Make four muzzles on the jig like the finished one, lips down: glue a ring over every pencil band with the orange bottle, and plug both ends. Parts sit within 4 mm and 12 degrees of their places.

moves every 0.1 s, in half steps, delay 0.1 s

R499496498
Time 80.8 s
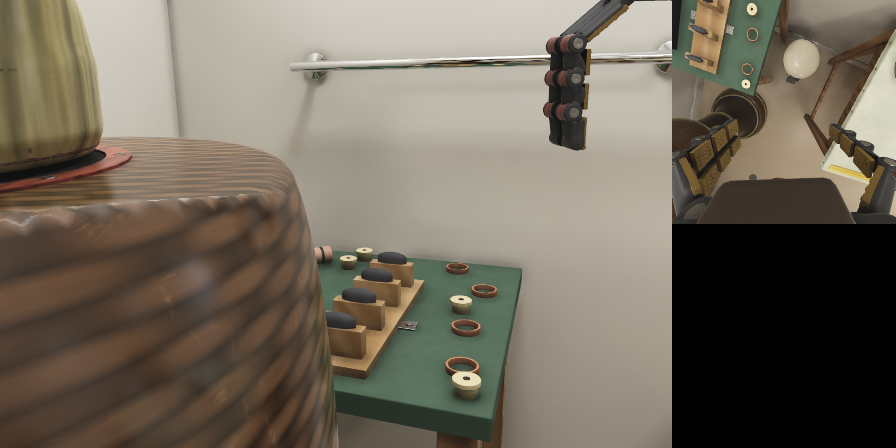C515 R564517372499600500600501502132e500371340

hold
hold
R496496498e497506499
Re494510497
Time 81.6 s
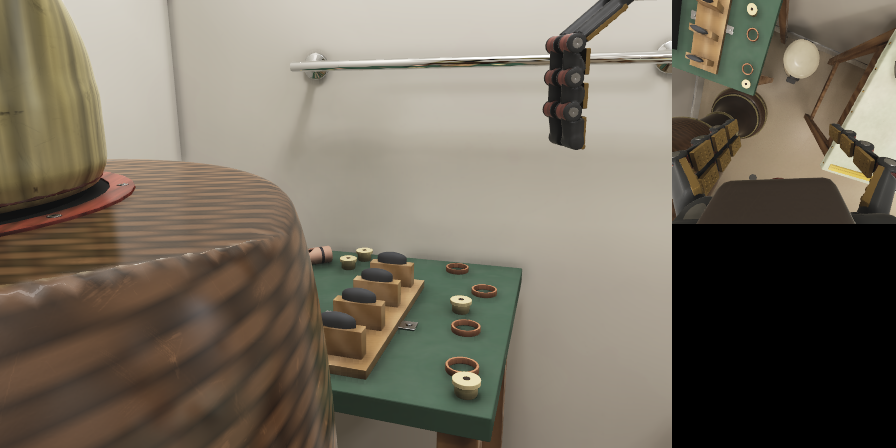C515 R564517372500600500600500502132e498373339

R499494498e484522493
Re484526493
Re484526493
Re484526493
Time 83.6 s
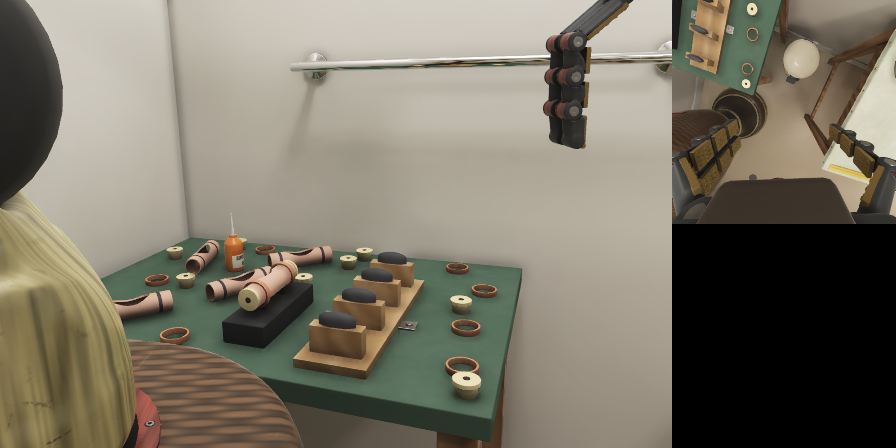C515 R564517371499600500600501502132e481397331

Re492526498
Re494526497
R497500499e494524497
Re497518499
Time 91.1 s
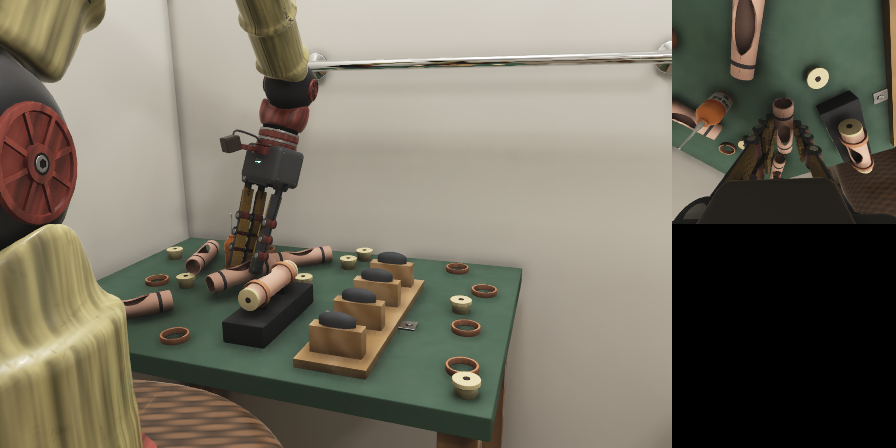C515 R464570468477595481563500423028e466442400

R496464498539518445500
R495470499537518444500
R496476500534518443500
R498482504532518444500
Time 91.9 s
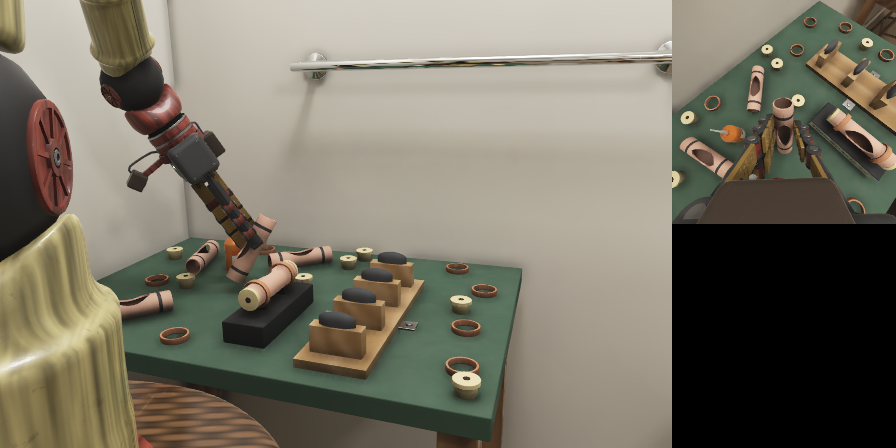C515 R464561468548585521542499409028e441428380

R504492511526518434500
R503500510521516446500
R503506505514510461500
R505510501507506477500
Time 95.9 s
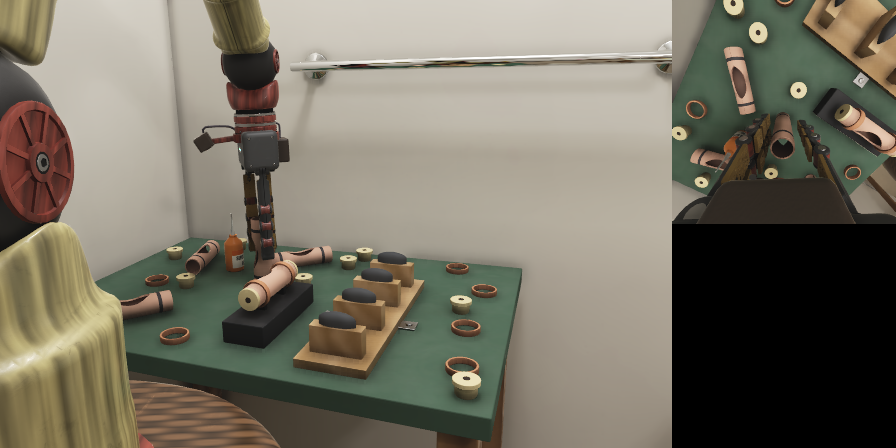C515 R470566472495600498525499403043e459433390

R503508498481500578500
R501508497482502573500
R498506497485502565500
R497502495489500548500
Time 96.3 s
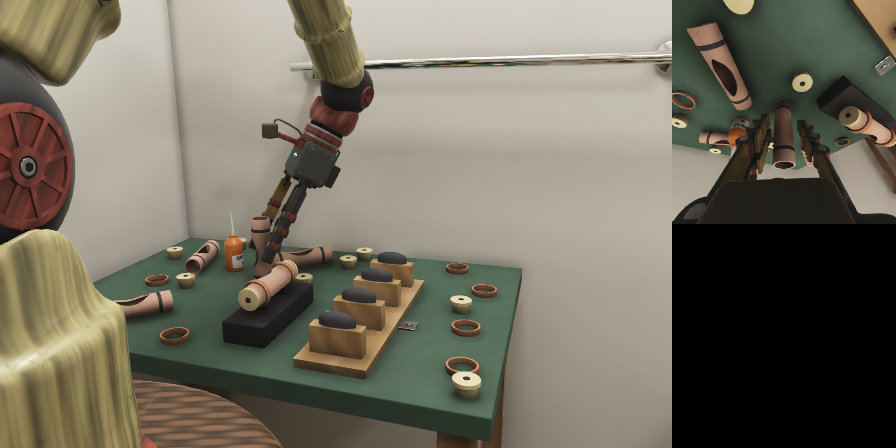C515 R471568473447584486524499403043e478447399

R497502495491500533500
R494500494496500516500
hold
hold
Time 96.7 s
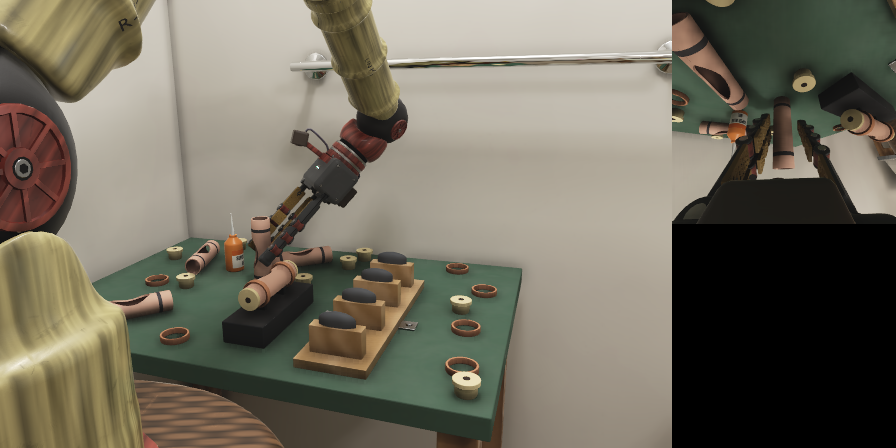C515 R471568473432571483524500403043e486458404

R498498497498500501500
R499498498
hold
hold
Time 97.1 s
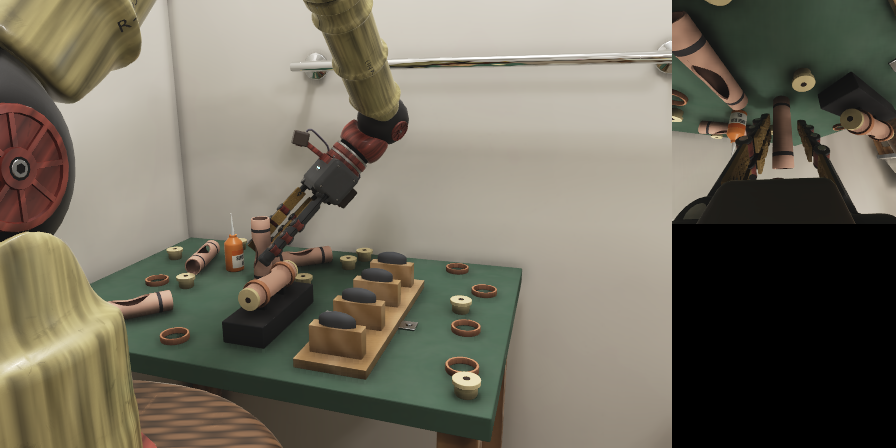C515 R471569473431570482524499403043e486459405

hold
R496496498
R494494497
hold
hold
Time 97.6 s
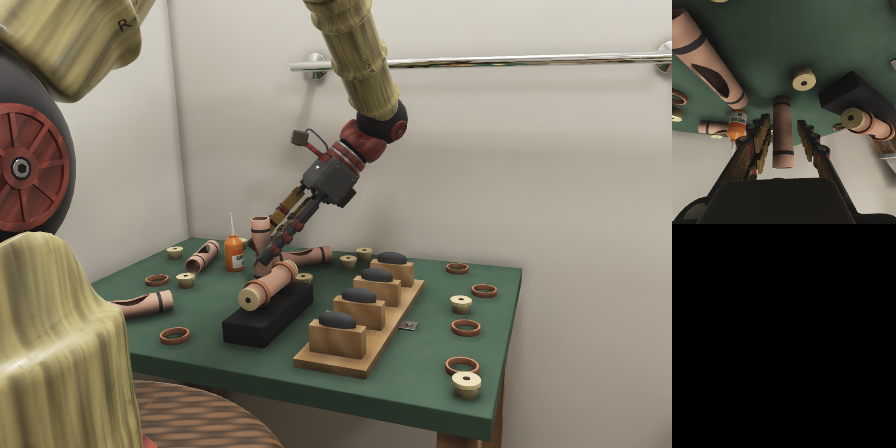C515 R470568473431571482524499403043e486458405

hold
R495500499
R490500499500500500477
R490500499
hold
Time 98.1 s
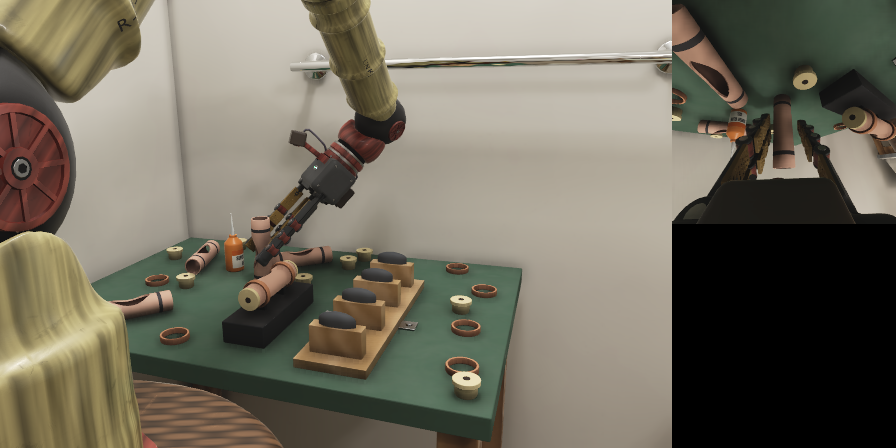C515 R469569473431570482524499403043e486458405

hold
hold
hold
hold
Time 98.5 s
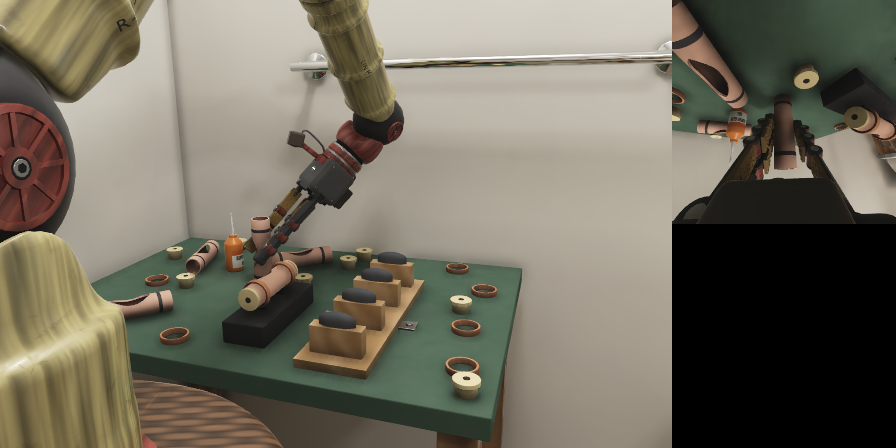C515 R469569473431570482524499403029e485458405

hold
hold
hold
hold
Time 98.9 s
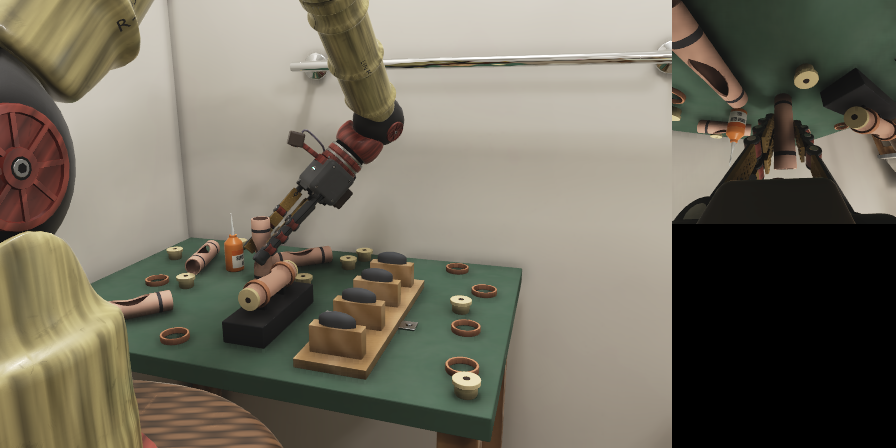C515 R469569473431570482524499403028e485458405

hold
R496496498502500499490
hold
hold
R499496498
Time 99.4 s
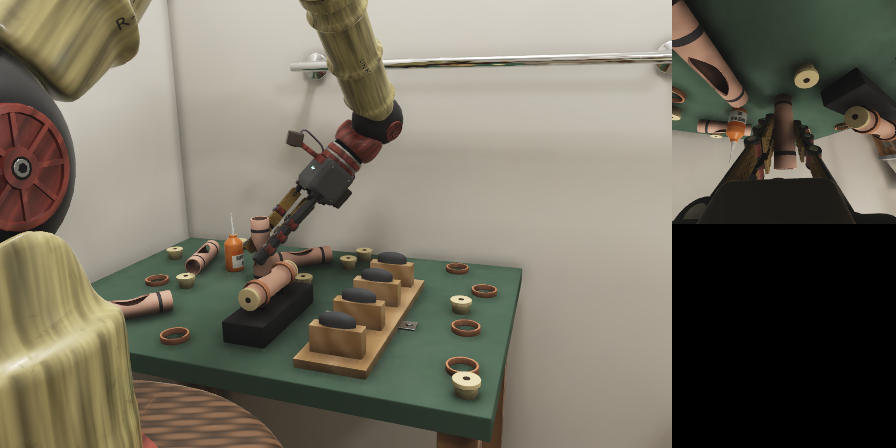C515 R469569473432571483524500403028e485458405

hold
R499490498
R500480496501502497500
R508468490503504489500
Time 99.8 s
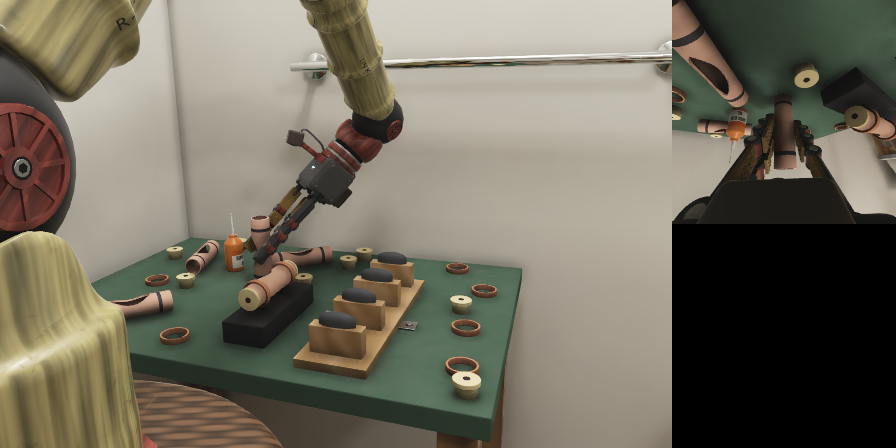C515 R469568473432571482524500403028e485458405

R519458482506508478500
R532452472507514464500
R542452464507520449500
R548456460507524440500
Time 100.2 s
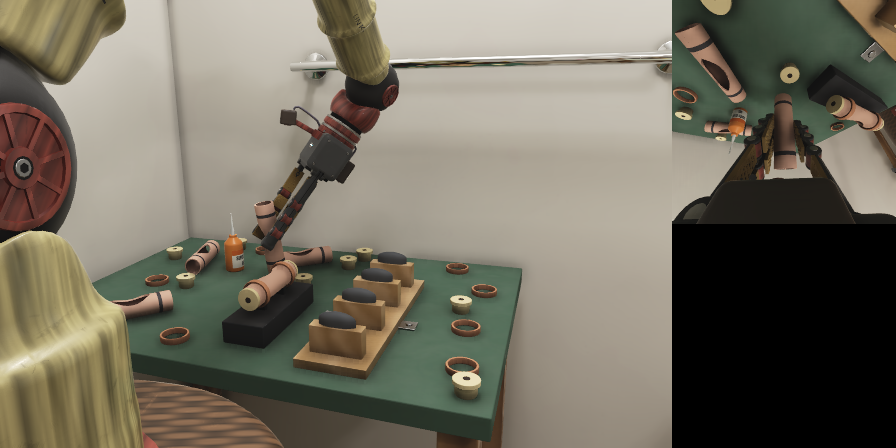C515 R474561469445583490516500401028e482445397

R554466457506526434500
R556478458502526432500
R558486457498526429500
R558492457494526430500
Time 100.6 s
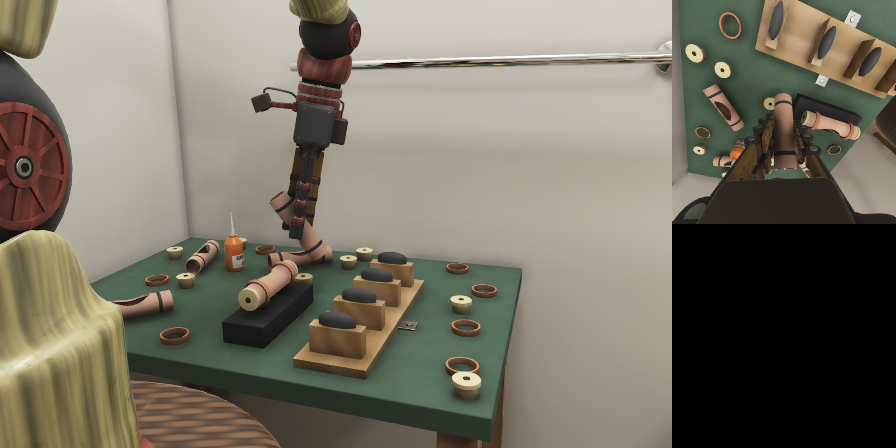C515 R484555461480598500500500400028e471426380

R559496458492526431500
R560498460489526430500
R561500462487526431500
R560502465484526433500
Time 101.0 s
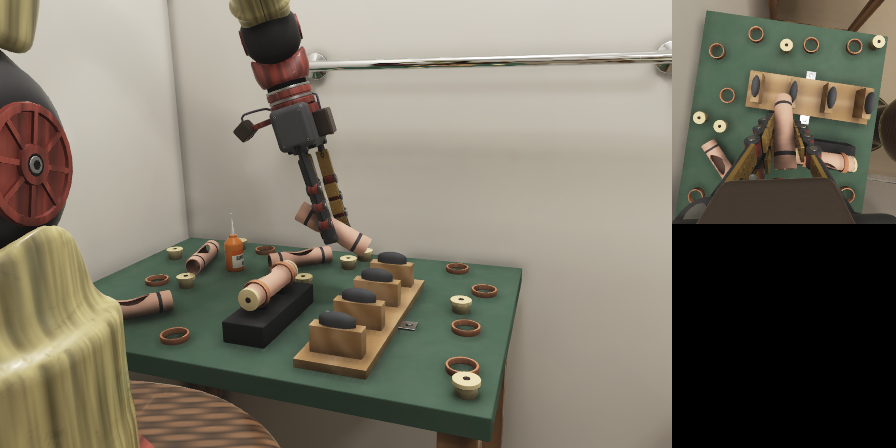C515 R498555452532594492479499402028e462422376

R557508467483524440500
R546514475486518453500
R533520481489512465500
R516518488493506481500
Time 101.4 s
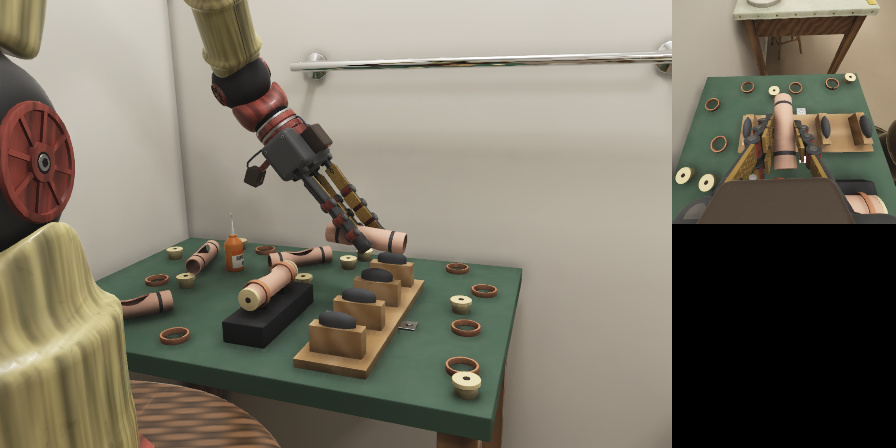C515 R508557446562575477464500407028e458431386

R505516493
hold
R501502497
hold
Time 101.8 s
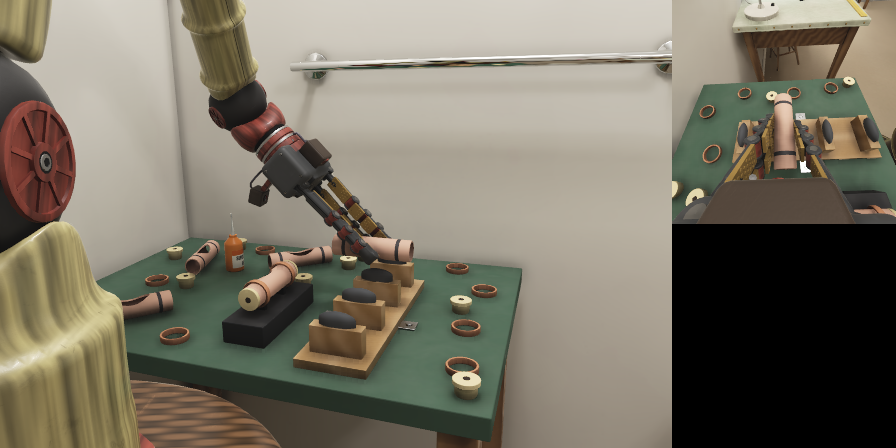C515 R509560445565571474463500407028e457435390

hold
hold
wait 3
R503498498
hold
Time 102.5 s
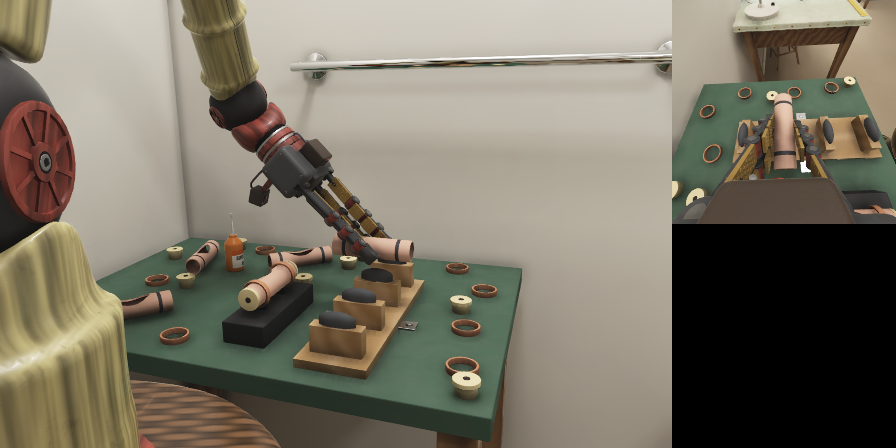C515 R510560445565571474463500407028e458435390

hold
hold
R502504496499500498500
R506510494
R506520494499500498500
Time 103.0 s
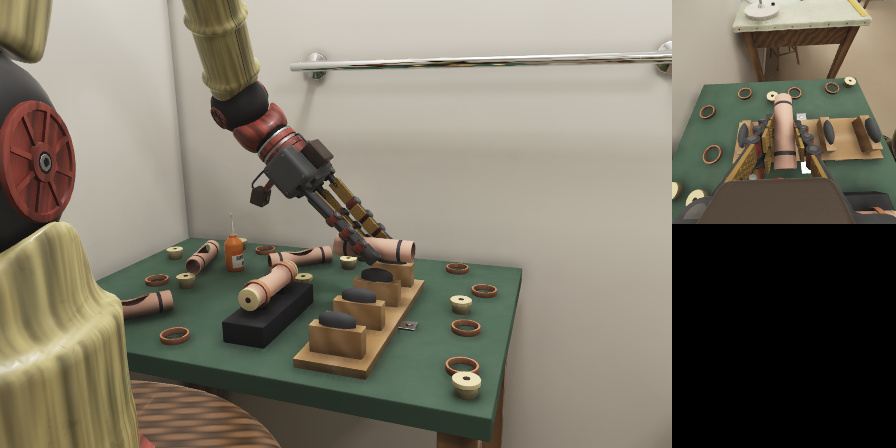C515 R510561445566571474463500407028e458436390

R504524495501500497500
R503526494
R502524496
R503524498
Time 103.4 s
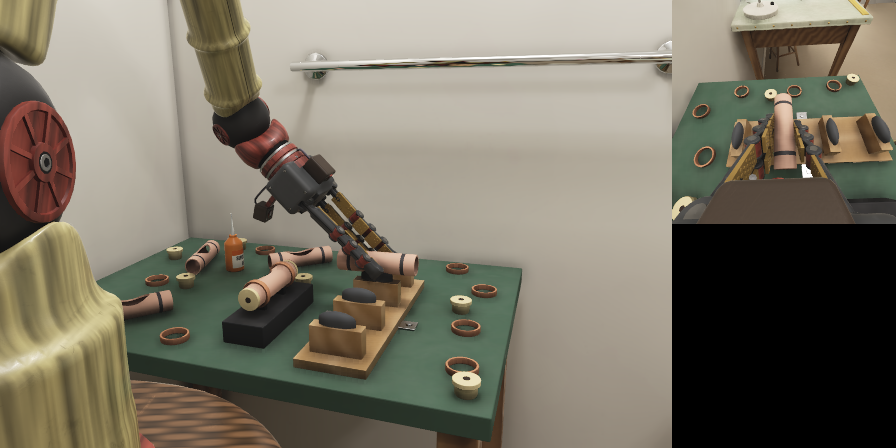C515 R511566444567570473463500407028e458439393

R505522497
R509524495
R510528494
R510528494499500503500
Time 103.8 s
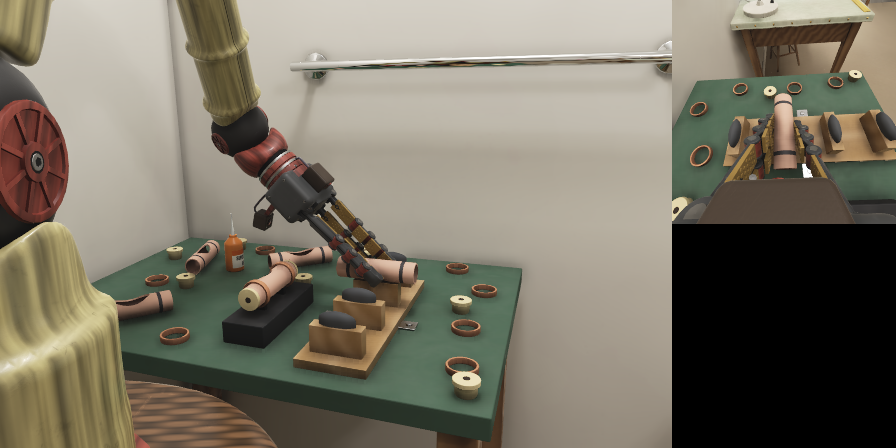C515 R511568444567569474463501407028e458441394

hold
hold
R505514497
R501502497501500506517
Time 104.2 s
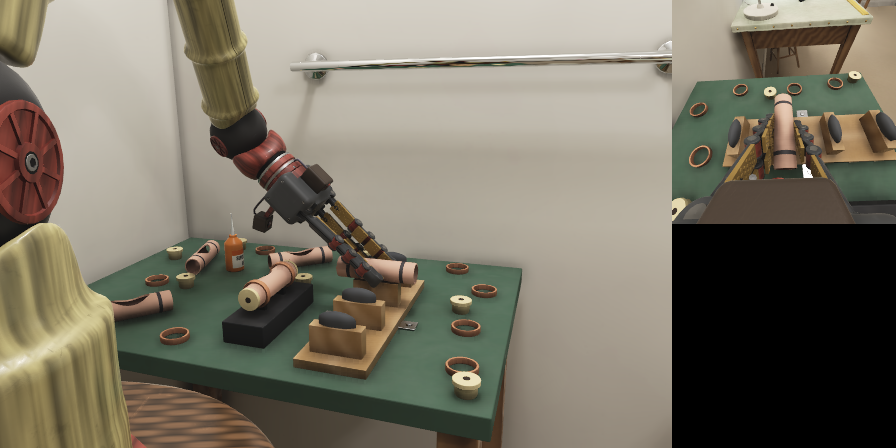C515 R511568444568568473463501407028e458442395

R501498497
hold
hold
hold
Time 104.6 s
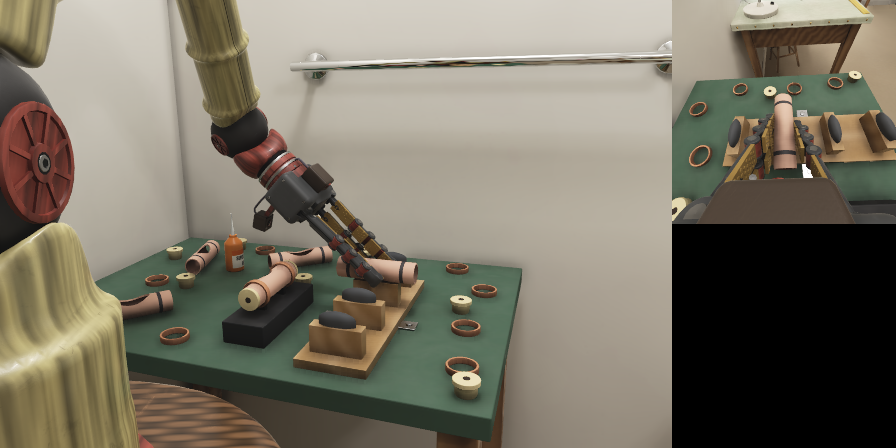C515 R511568444568569473463501407028e458441394

hold
hold
hold
hold
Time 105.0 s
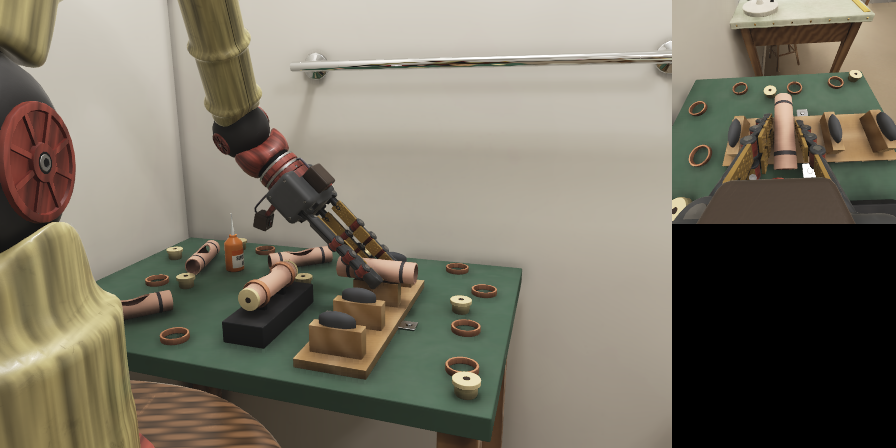C515 R511569444567570473463500407039e458441394

hold
hold
R499488498
R499478498
R493460504501496502500
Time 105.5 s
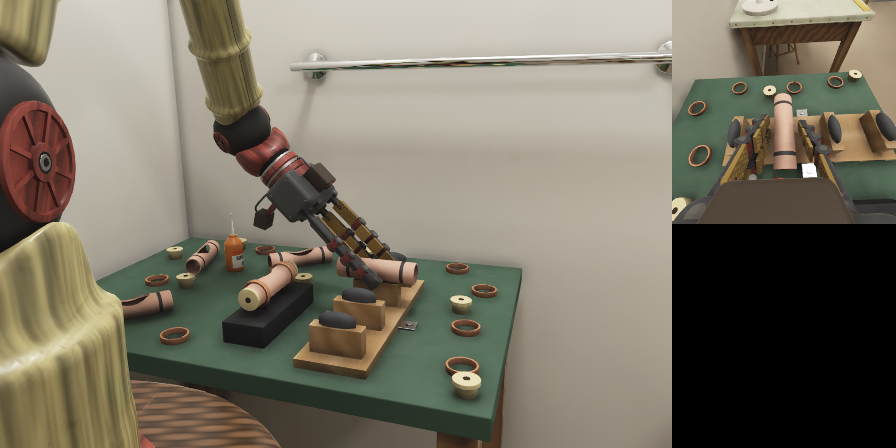C515 R511568444566570473463500407045e458440393

R485446514502490503500
R465442532503480510500
R448452549504470514500
R430468571504462519500
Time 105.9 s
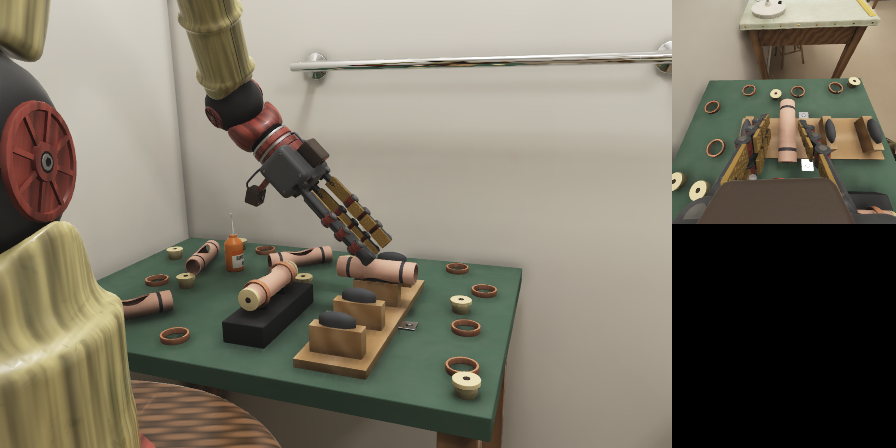C515 R508559447566572479470500405045e456434388

R418484582503458521500
R415498589501456522500
R417510588500454523500
R422524585500454523500
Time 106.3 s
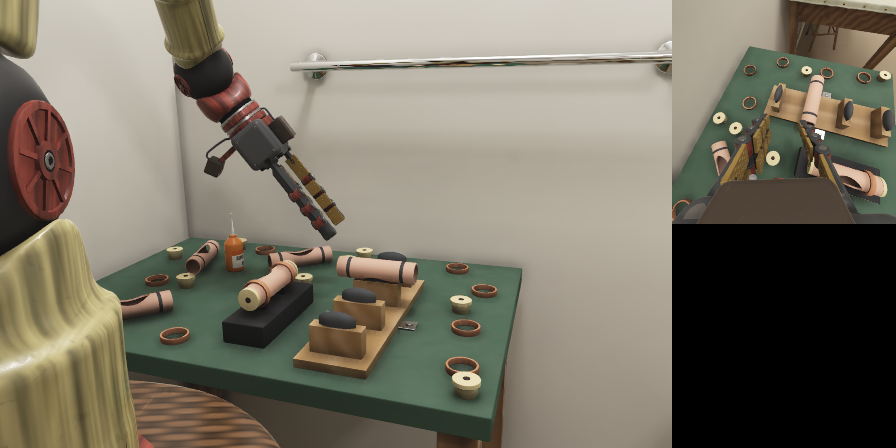C515 R492555463558581498498500400045e451430385

R431538580499456522500
R450542578497464518500
R469540574496474514500
R492530565499484510500
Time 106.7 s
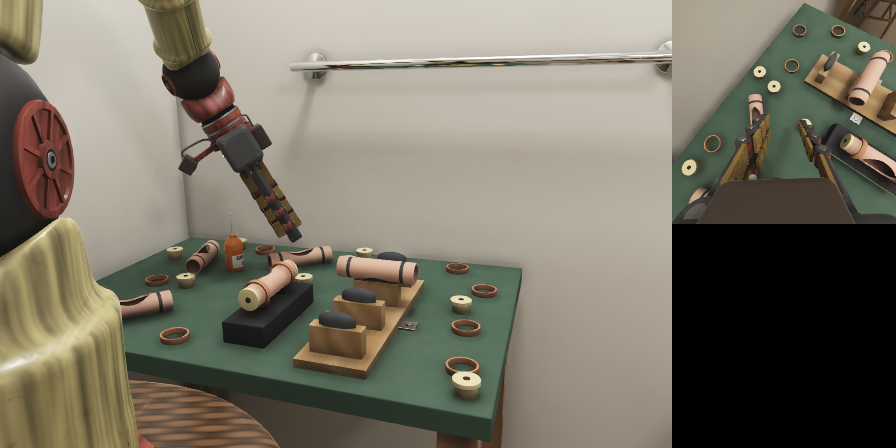C515 R479561478546588511525499403045e449434391

R508518553501492506500
R514508536
R512502521
R507498508
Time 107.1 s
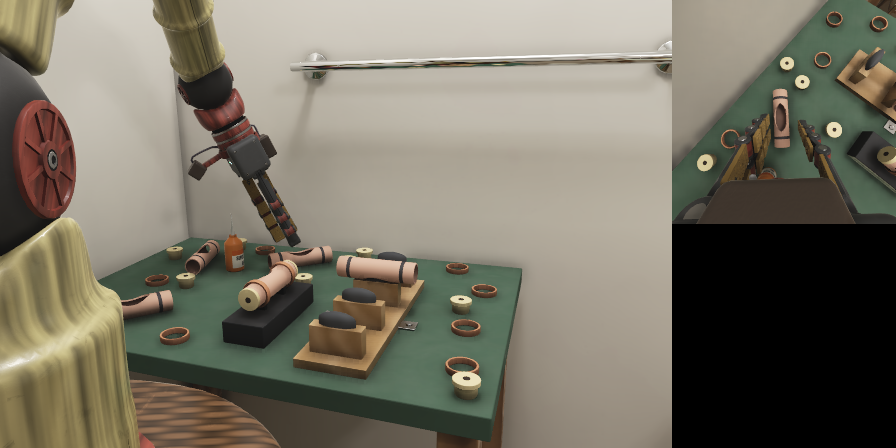C515 R477567491540591514534499406045e450440398

R503498501
hold
hold
hold
R503508498
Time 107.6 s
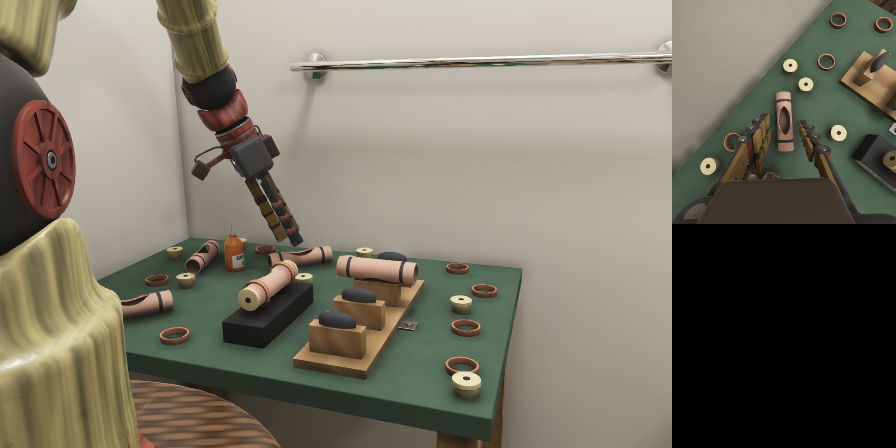C515 R478567494540591514534500406045e451441399

R503520498
R502532496
R501534497
R501530497
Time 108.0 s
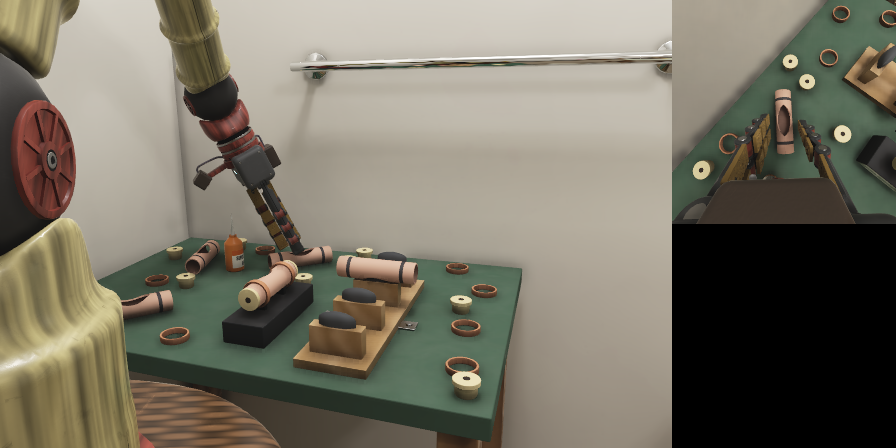C515 R478572493540591514534500406045e451443400

R500518500500500500476
R500508500
hold
hold
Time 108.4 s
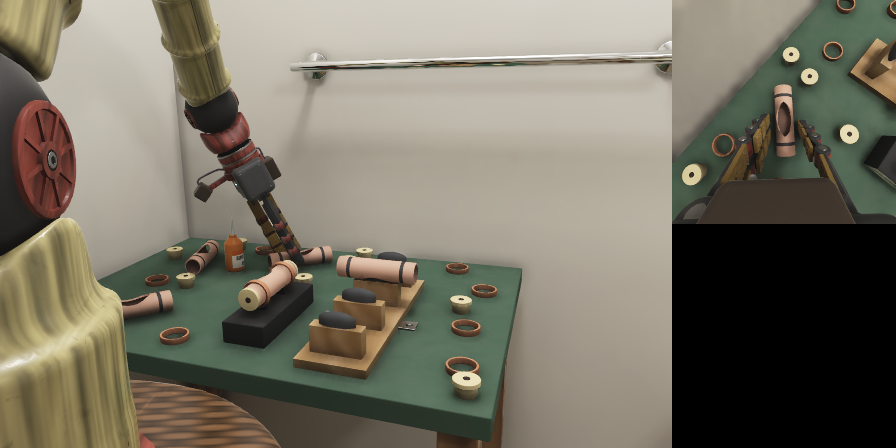C515 R478576494540591514534500406044e451446402

hold
hold
hold
hold
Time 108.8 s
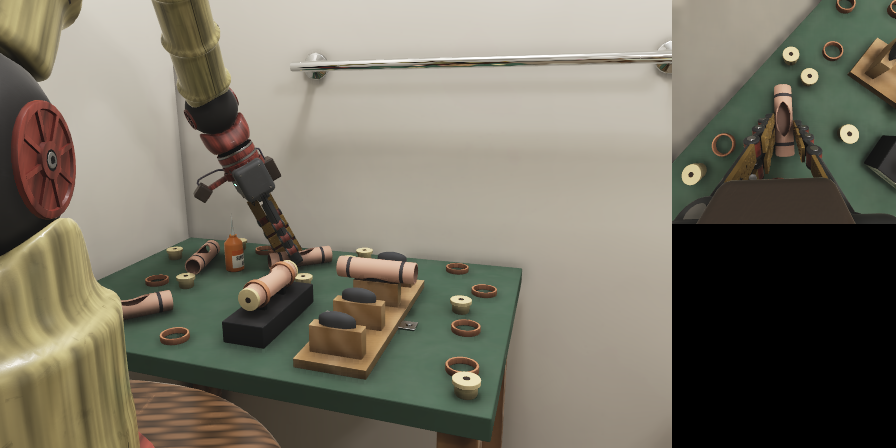C515 R478576494540591514534500406029e451446402

hold
R502496496500500500490
hold
hold
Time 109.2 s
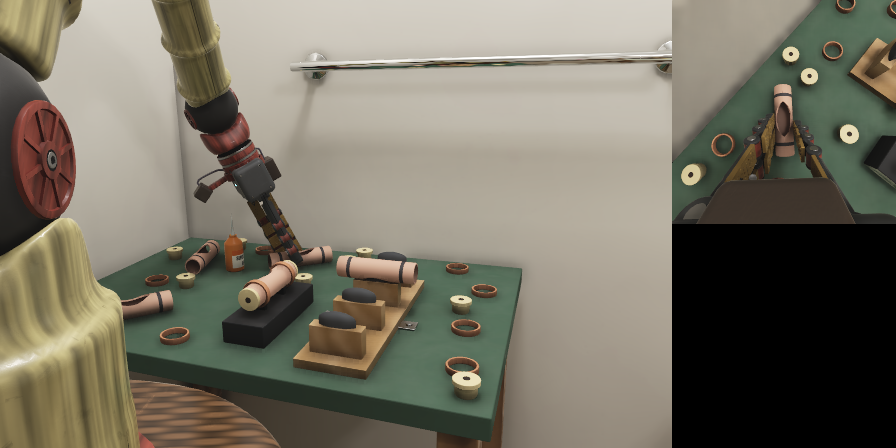C515 R478576493540591514534500406029e451446402

hold
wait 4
R502488499
R502476496501502502500
R508450490498506508500
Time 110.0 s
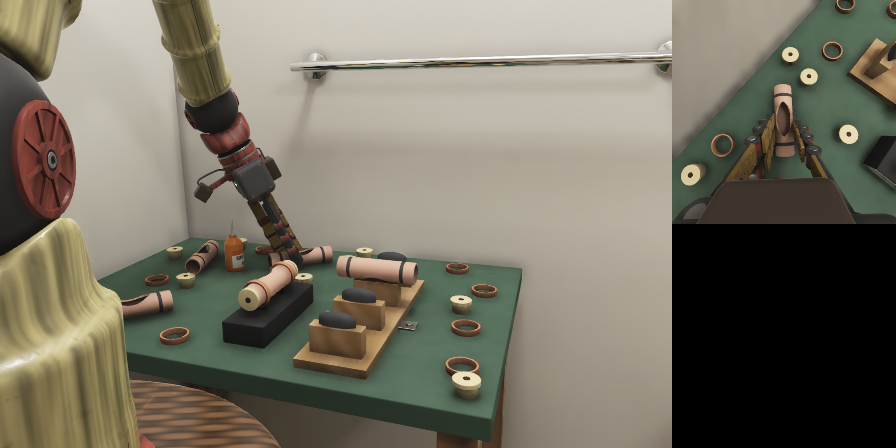C515 R478576493540591514534499406029e451446402

R516424484496512516500
R526398478493522527500
R536388467490528538500
R543386463490532546500
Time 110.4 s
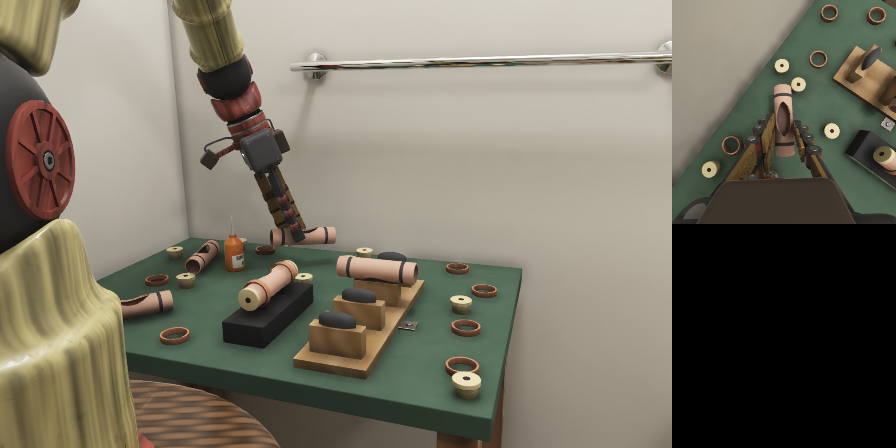C515 R480565492534594511529500404029e455438397

R547398458492532549500
R550424455494528552500
R550452450497524558500
R552480446498520559500
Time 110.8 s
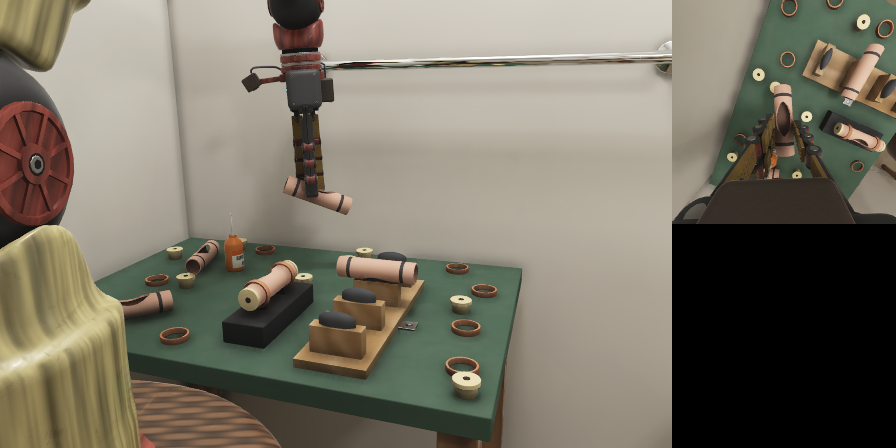C515 R488544484504600501507500400029e468430389

R551498449501518562500
R544516456504518562500
R537526464506516561500
R526540473506514561500
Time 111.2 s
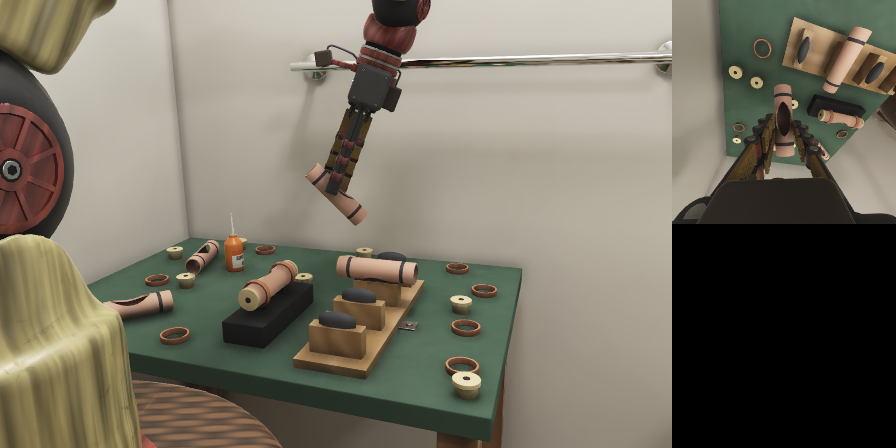C515 R500542473459591503491500400029e486433386

R517550481509514562500
R510558485510514561500
R511556487513514557500
R507552489511510547500
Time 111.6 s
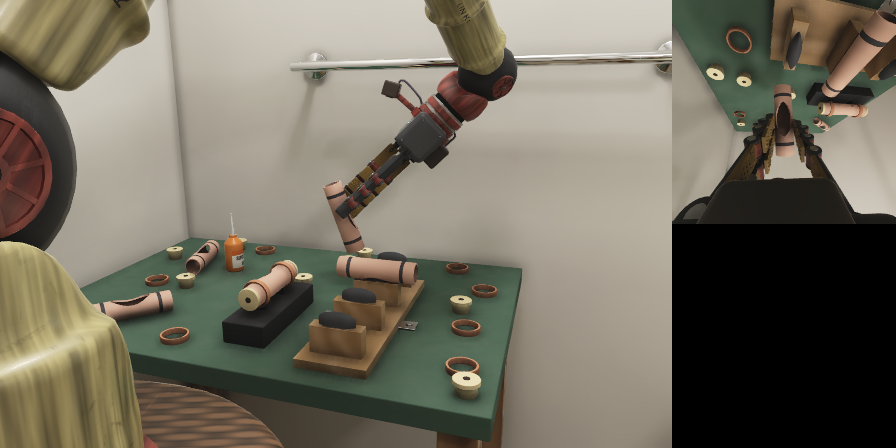C515 R504552470426565513482499402029e504449389

R504546491509508534500
R499534494505504520500
R499522494
R498508497501502502500
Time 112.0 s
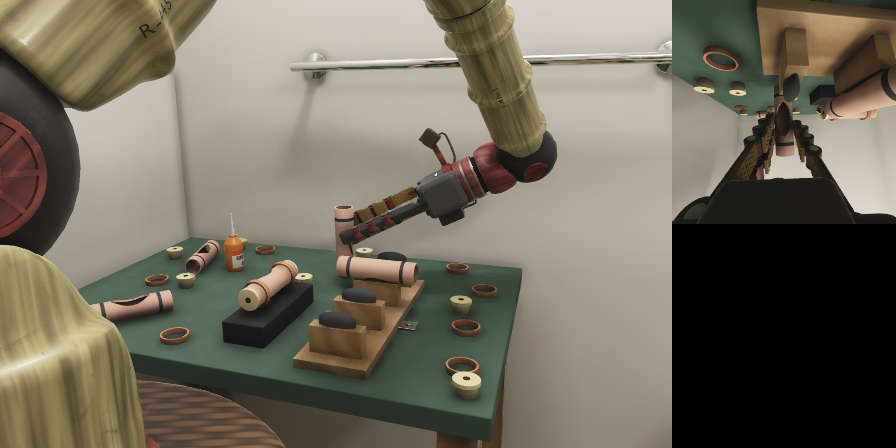C515 R506562468412543521476499403029e514465391

hold
hold
hold
hold
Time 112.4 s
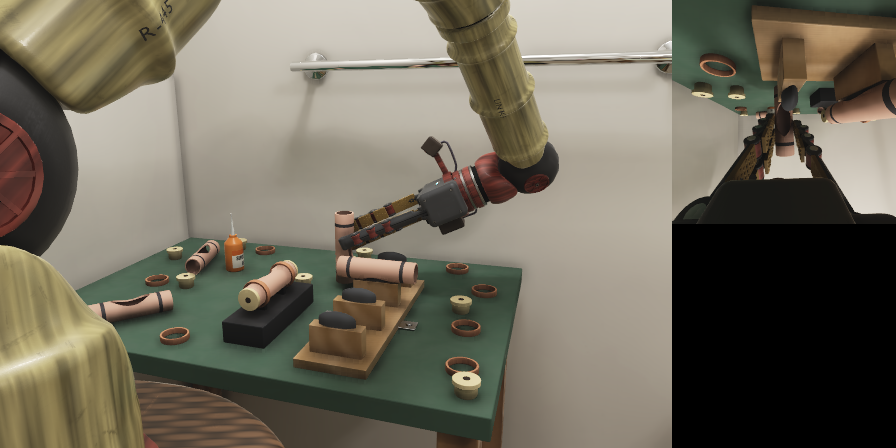C515 R506563468412542522476499403029e515466391

hold
R497496499
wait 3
R499500498
R499506498
R499510498501500502500
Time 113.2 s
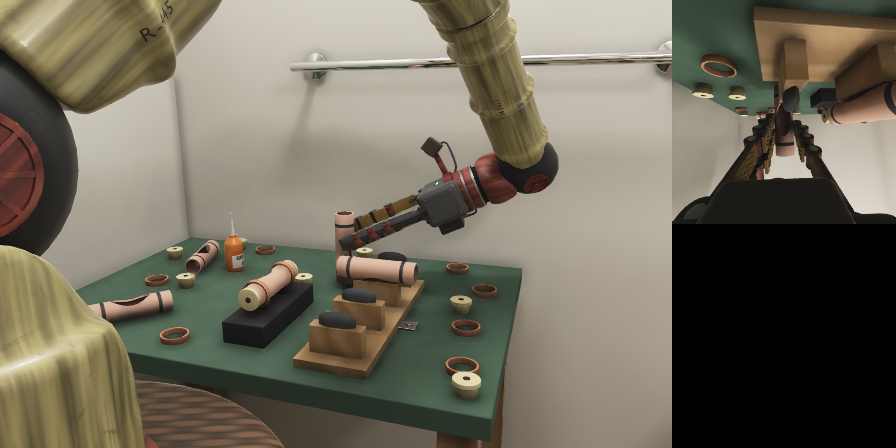C515 R506564468412542522476499403029e515466391

R498508497501500502515
R498504497
hold
hold
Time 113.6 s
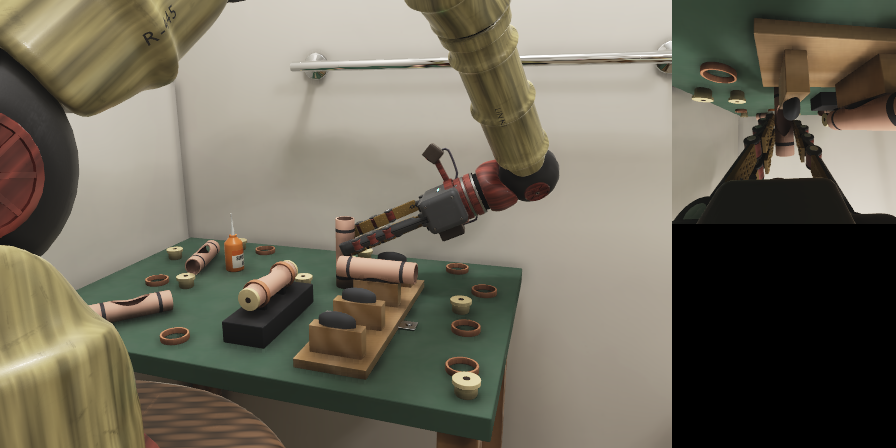C515 R506565468412541522476500403029e516468392

hold
hold
hold
hold
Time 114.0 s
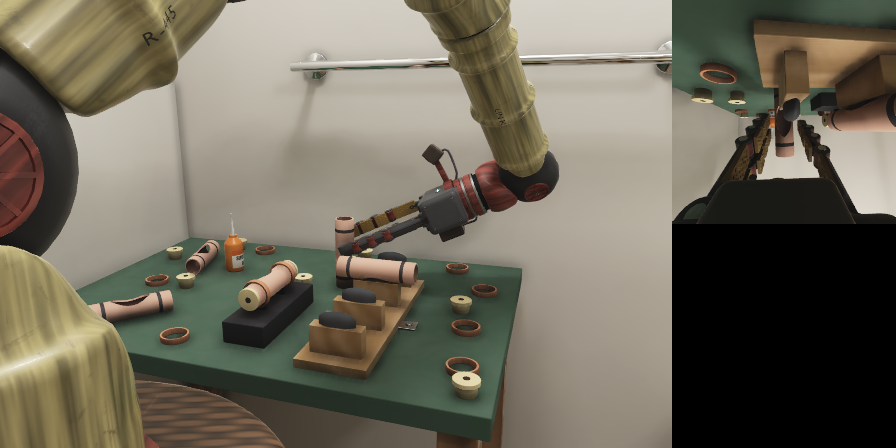C515 R506566468412541522476499403044e516468392

R497496499499500498500
R497496499498500492500
R495494499497500483500
R490492499492500467500
R487494501488500452500
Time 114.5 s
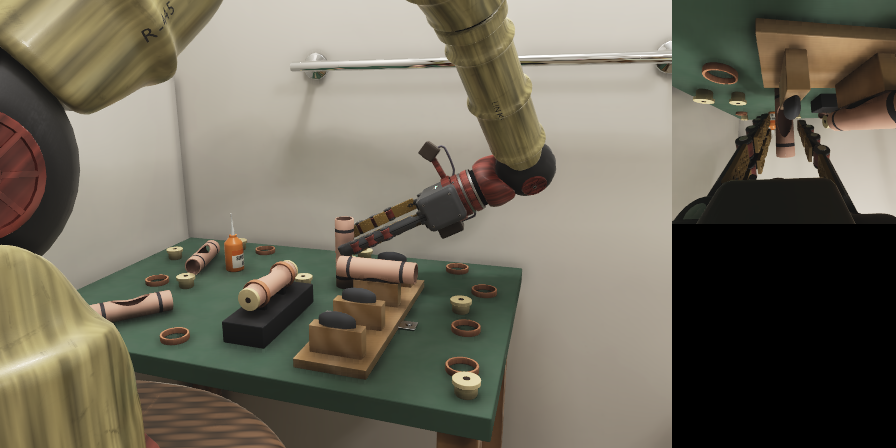C515 R505566469414546521476499403044e514465392

R485494502484502437500
R484496500481502428500
R487496501479502424500
R488498503479502424500
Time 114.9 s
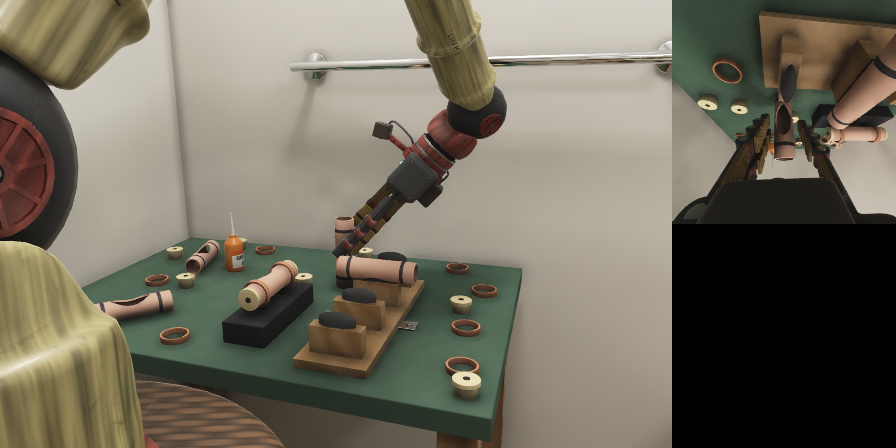C515 R503566469434573517474499403044e499446389

R489500504479502424500
R490500503480500422500
R489502502480500422500
R489504502478502423500
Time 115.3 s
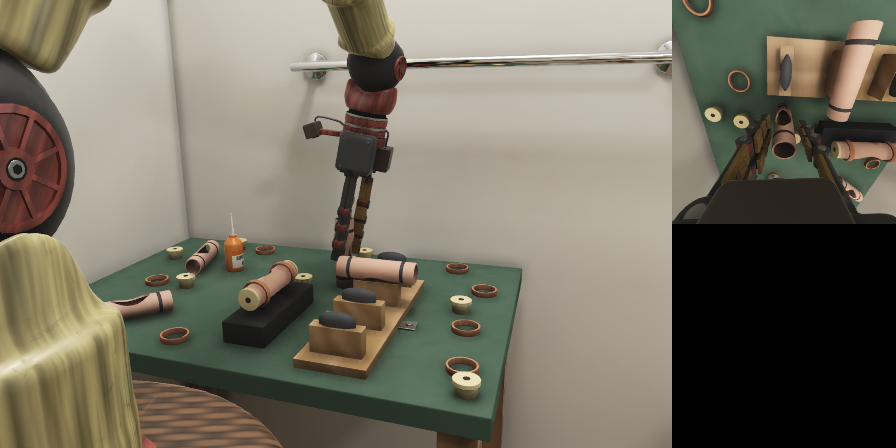C515 R501567469488599502473499404044e479435389

R494506501479502424500
R497506502479502424500
R499504498480502431500
R499502498482502438500
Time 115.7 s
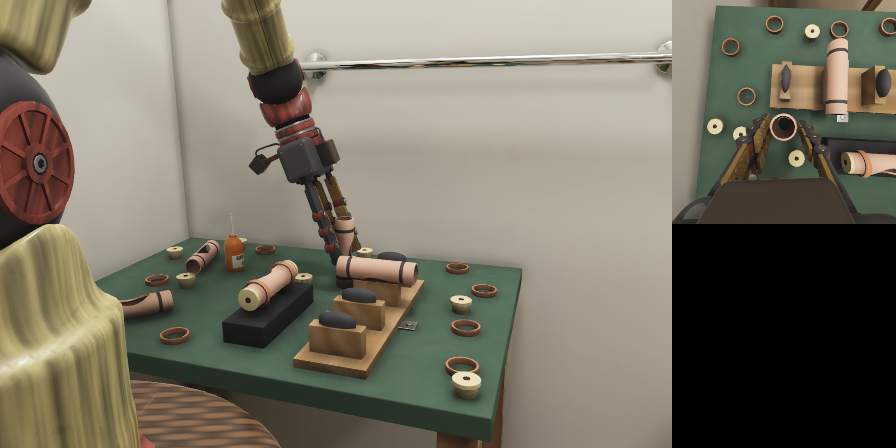C515 R499568470539591488472500404044e462438397

R501502497487502454500
R502500496492500470500
R505498497495500484500
hold
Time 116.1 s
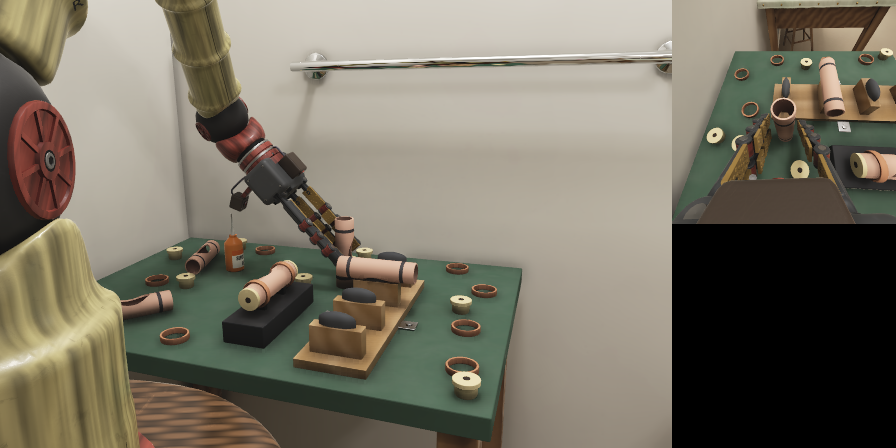C515 R499569470566573480471500404044e452448405

R501498497
hold
hold
hold
